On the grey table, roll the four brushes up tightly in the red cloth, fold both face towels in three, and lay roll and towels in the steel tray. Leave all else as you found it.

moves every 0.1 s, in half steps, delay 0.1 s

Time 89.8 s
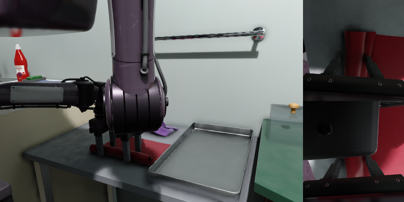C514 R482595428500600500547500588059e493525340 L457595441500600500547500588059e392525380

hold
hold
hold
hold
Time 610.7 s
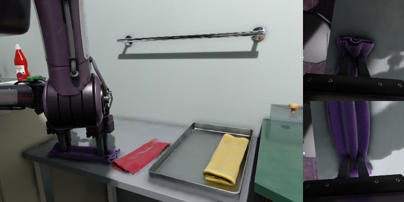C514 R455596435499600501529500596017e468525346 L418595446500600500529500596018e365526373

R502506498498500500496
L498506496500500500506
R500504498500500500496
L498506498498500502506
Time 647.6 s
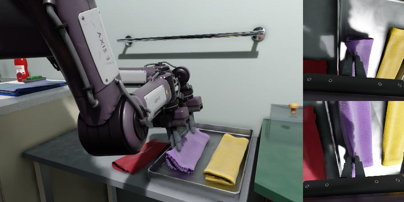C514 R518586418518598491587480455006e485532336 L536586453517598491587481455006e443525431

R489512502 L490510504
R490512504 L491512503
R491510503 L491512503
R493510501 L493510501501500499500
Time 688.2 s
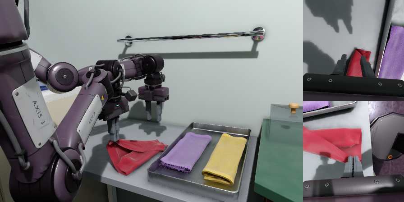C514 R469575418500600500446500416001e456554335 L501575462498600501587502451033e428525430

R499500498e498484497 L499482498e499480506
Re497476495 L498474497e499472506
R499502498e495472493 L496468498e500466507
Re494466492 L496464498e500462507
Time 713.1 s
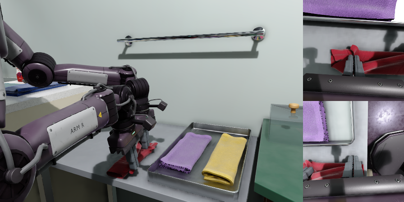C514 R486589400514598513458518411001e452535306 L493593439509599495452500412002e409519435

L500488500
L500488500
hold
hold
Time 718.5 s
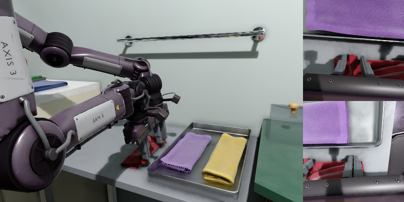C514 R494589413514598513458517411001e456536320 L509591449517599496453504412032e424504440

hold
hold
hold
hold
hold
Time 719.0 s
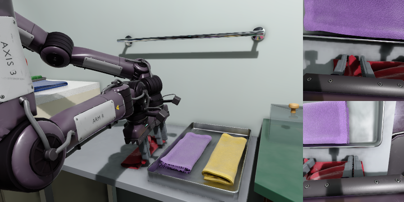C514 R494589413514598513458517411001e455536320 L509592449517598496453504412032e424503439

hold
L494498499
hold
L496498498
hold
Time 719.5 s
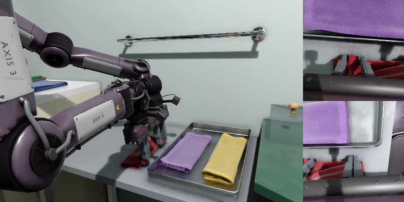C514 R494589413514598513458517411001e455536320 L508593449517598496453504412032e424504440

hold
L499502498
L499506498
L498506497
L496502498
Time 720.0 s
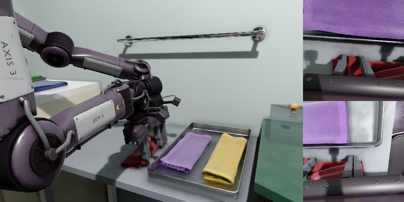C514 R494589413514598513458517411001e455536320 L509594449517598496453504412032e424503439

L496500498
L497500499500500500497
L497498499
hold
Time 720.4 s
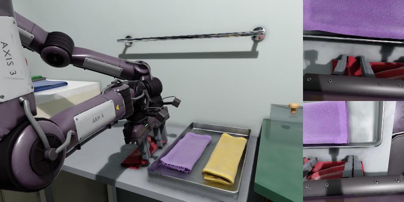C514 R494589413514598513458517411001e455536320 L509594449517599496453504412032e425503438

L496496498500500500497
L496498498500500500497
hold
L497498499500500500497
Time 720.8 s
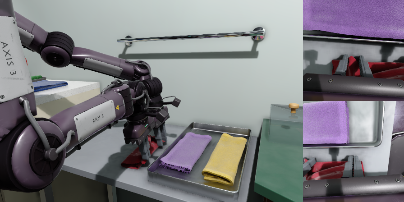C514 R494589413514598513458517411001e455536320 L509594449517599496453504412026e425503438

hold
L498496497500500500497
hold
L496496498500500500497
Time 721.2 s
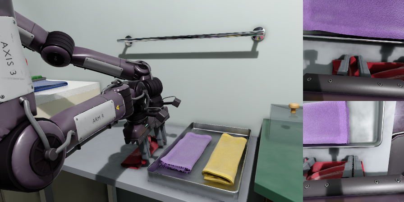C514 R494589413514598513458517411001e455536320 L509594449516599496453504412020e425503438

hold
L497498499500500500497
hold
L496496498501500497497
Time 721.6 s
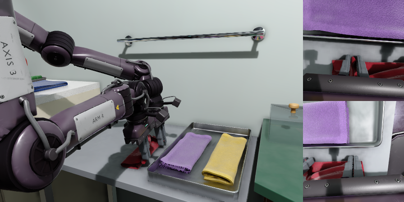C514 R494589413514598513458517411001e455536320 L509594449516599496453504412014e425503438

hold
L494498499500500500497
L497498499
L499498498500500500497
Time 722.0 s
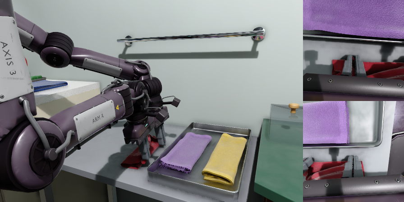C514 R494589413514598513458517411001e455536320 L509594449517598496453504412007e424504439

hold
hold
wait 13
L497492499
L497486499
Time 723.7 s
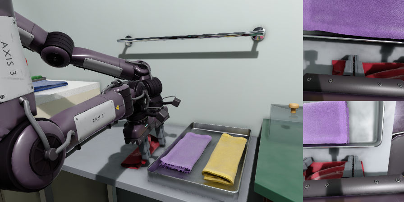C514 R494589413514598513458517411001e455536320 L509594449517598496453504412002e425503439

L498484501
L498486501
L498484501
L497484499
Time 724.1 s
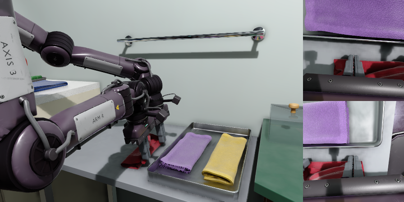C514 R494589413514598513458517411001e455536320 L509592449517598496453504412002e424503439

L497486499
L498486501
hold
hold
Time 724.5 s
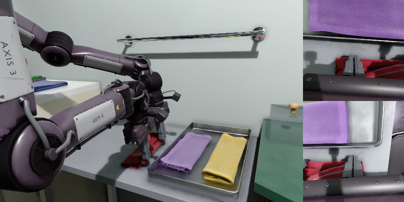C514 R494589413514598513458517411001e455536320 L509589450517598496453504412002e424503441

hold
R497498499 L496496498
R494498499 L492496498 B502499499
R488498501 L486498500500498500500 B504498497
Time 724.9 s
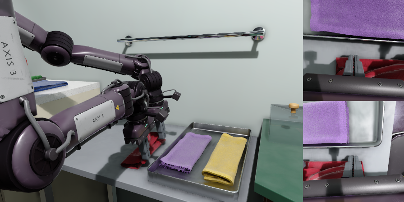C514 R494589413514598513458517411001e455536320 L509589450517598496453504412002e424503441

R484500501501498502500 L481500501 B505498496
R481500501 L477500501500498500500 B507497495
R476498500500498500500 L470498502500498500500 B509496494
R471500501499496498500 L468498503500496500500 B510495493
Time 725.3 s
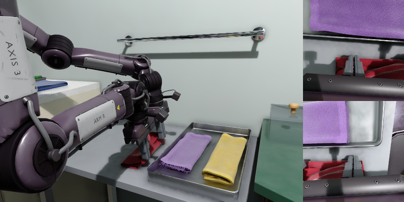C514 R494589413513598513457518411001e457536320 L509589450517598496453504412002e423505443

R470500502500496500500 L465500503 B511495492
R467498502 L461498503500496500500 B512495492
R464498501500496500500 L457498506500496500500 B513494491
R461500504 L455498506500496500500 B513493490
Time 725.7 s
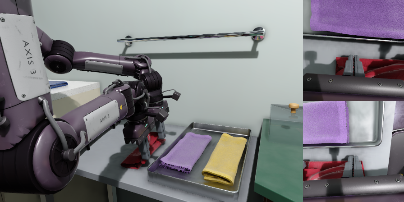C514 R494589413514598513457518411001e461536318 L509589450517598496453504412002e422510448

R460500503500496500500 L455498503500496500500 B514493490
R461498502500496500500 L455500504500496500500 B515494490
R460498503500494500500 L454500505498496501500 B515494489
R461500505 L455500504498496501500 B514493489
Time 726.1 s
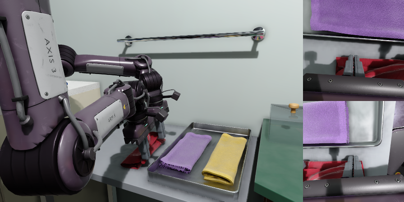C514 R494589413514598513457517411001e468535317 L509589450517598496453504412002e421513453

R461500503501496502500 L457498504500496500500 B513493490
R464498501 L458498503 B513494491
R466498500500496500500 L461498503501496502500 B512495492
R469498503 L464498504 B511495492
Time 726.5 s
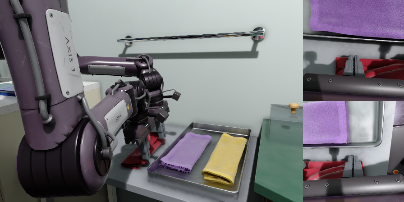C514 R494589413513598513457518411001e473535316 L509589450517598496453504412002e422516457

R473498502500496500500 L469498503500498500500 B510495493
R477498501 L473498502 B509496494
R480500499 L477500501500498500500 B507497495
R484500500 L483498502 B506497496
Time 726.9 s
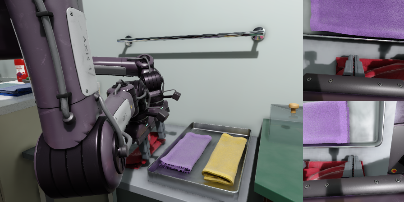C514 R494589413513598513457517411001e478535316 L509589450517599496453504412002e423517459

R489498499502498499500 L487498501500498500500 B504498497
R494498500 L493498498
L497498497
hold
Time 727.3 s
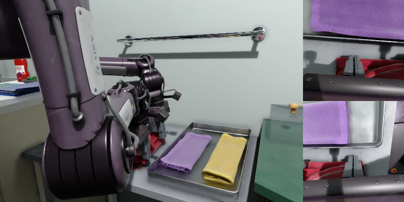C514 R495589413514598513457518411001e480535315 L509589450517599496453504412002e423517460

hold
hold
hold
R499496499 L504494502499498501500
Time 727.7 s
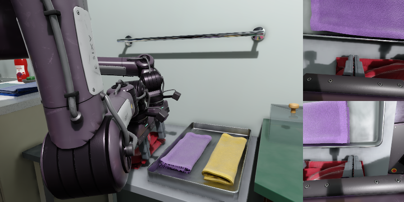C514 R494589413514598513458518411001e480535315 L509589450517598496453504412002e423517460

R497492497 L508490506499496501500
R499490499 L511490509497496500500
R499490499 L511490509496496501500
R497490500 L512488508
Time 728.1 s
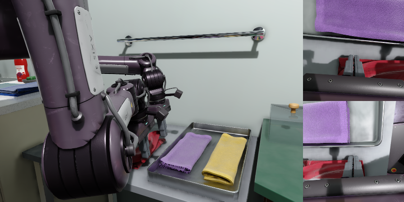C514 R494587413514598513458518411001e481535315 L511587452516599494455502411002e425516461

R496490498 L512488508499496501500
R496492498 L512490508499496501500
R497492497 L512488508497496503500
R499492499 L511490509496496501500
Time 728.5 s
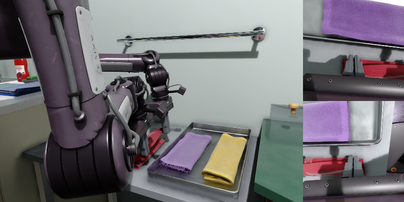C514 R493586413514598513458518411001e481535315 L514585454515599493458500409002e429515461

R497490497 L511490509497496500500
R496490498497500500500 L511488509499496501500
R497492497 L512488508499496501500
R497492497 L514488509499496501500e521482508
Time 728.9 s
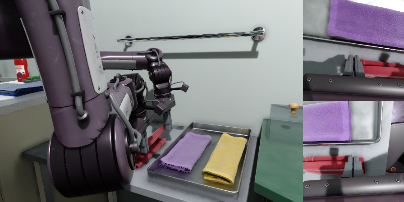C514 R493584413514598513457518411001e482535316 L516583456514599490461497408002e432513461

R496492496 L512488511499496501500e519480510
Le512486508
L502496506
hold
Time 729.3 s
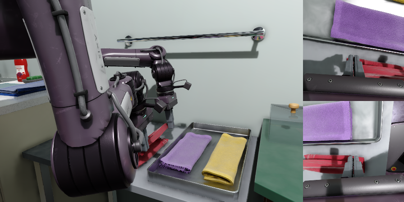C514 R493582414514598513457518412002e482535316 L518582457513598489462494407002e435510462

R496500493
L501496504
L501496501
R495502491 L499496499e500494506
R494502490 L496496496e498490510
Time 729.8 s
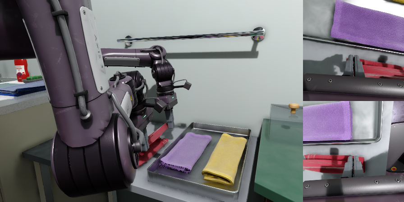C514 R493582414515598513457518412002e483535316 L518582456513598489463494407002e435510462

L496496496e497492508
Le500496503
hold
hold
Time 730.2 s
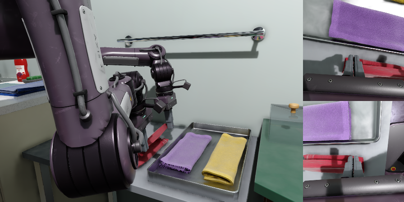C514 R493582413514598513457518411002e482535316 L517582455513598489463495407002e434509464

R501500492 L504498499
R506500489 L509498495501500499500
R511500488 L512498495
R511500488 L512496495
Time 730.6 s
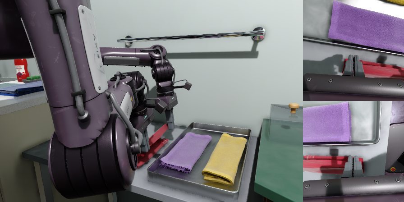C514 R494582412514598513457518411002e482535315 L519582455514598489463495407002e435509463

R511500488497500500500 L512496495
R511500488 L512498495
R511500488 L512498495500500497500
R511500488 L512498495
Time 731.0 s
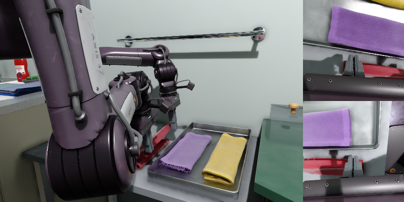C514 R497582411515598512457517411002e482535314 L521582453514598489463495407002e437509462

R509500489 L510498494
R509500489499498499500 L510496494
R512502489 L510498496
R512502489497500500500 L512498495
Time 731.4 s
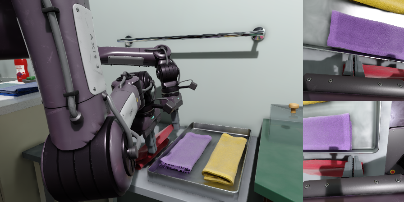C514 R500582409515598512458518411002e482535313 L523582452515598488463495407002e439508462

R511500488497500500500 L510498494
R511500488 L510496494
R511500488 L510498494
R512500489 L510498494
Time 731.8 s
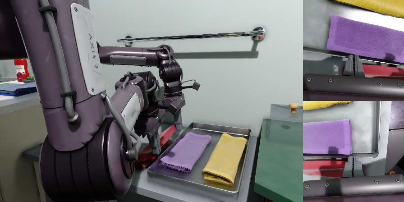C514 R503582408516598512457517411002e481535312 L526582450515598488463495407002e441508460

R510500491497500500500 L510498494500500497500
R510500491 L510498494
R512500489499500499500 L509498495
R509500489 L509498495
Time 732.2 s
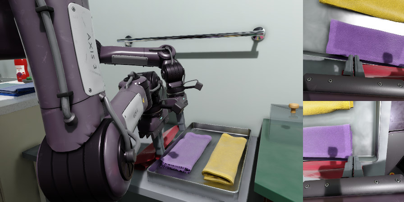C514 R506582407516598511457517411001e481535312 L528582449516598488463495407002e443508459

hold
R500500494 L501498499
L500498500
hold
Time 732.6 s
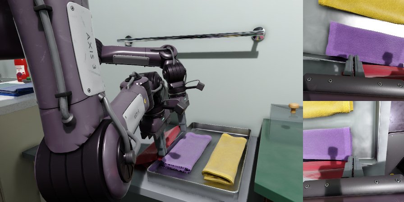C514 R507583406516598511457517411001e481535311 L529582448515598488463495407002e444507459

hold
R502500496 L503498497
R506500495 L507500496501500499500
R507502493499498499500 L507500496
R507502493 L507500496
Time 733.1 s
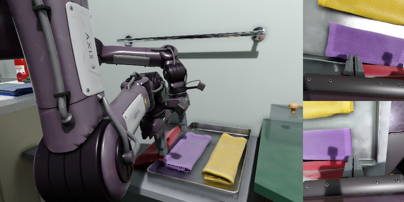C514 R508583405516598511457517411001e481535311 L530582448516598488463495407002e445507458

R507502493 L506500495
R507502493 L506502495
R507500493 L506502495
R507500493499500499500 L507502493500500497500
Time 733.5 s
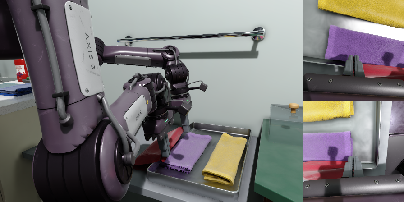C514 R510583404517598511458517411001e481535310 L532583447516598489463495407002e447507457

R507502493 L507500493
R507502493 L506500495
R507500493 L506500495
R507500493 L506502495
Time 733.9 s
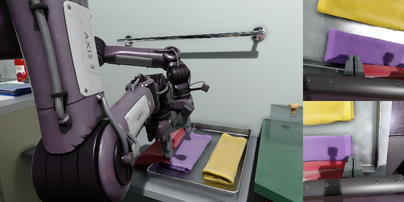C514 R512584403518598510458517411001e481535310 L534583446517598488463496407002e448507456

R509502495 L507502493
R509502495499500499500 L507500493
R507500493 L506500495
R506500495 L506500495
